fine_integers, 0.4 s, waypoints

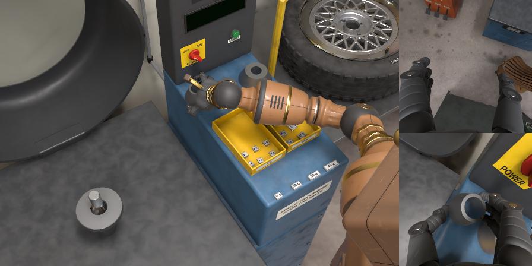R 571 -651 897, 51 -48 -71, -26 -88 40, 60, tips 0 -39 145, 23 33 147, 0 40 147, -23 34 146. L 479 666 1178, 32 -18 -93, -52 -85 -1, 126, tips 0 76 145, 23 -74 147, 0 -74 147, -23 -74 147. Camera 315 272 2057, 15 -56 -82, -97 -24 -1
57055,-65089,89717,25235,-1815,8097,6049,0,-3857,14456,2303,3339,14668,0,3962,14653,-2303,3382,14649,47924,66594,117764,28844,-8207,5594,12610,0,7556,14496,2303,-7405,14657,0,-7404,14658,-2303,-7404,14658

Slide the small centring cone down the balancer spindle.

65194,-51748,90323,25855,4275,9502,4634,0,-1396,13874,2303,2115,14449,0,2508,14458,-2303,2105,14430,47912,66673,117710,28836,-8210,5595,12610,0,7575,14486,2303,-7406,14654,0,-7406,14654,-2303,-7406,14654
